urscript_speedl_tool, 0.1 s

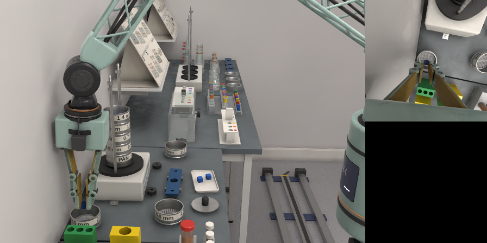R -260 616 978, -7 100 -1, 100 7 1, 15. Camera 703, 0 37 93, 100 0 0

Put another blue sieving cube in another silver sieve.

speedl(in_tool([0.000, 0.003, 0.030, 0.00, 0.00, 0.00]), a=5)
rq_move(241)
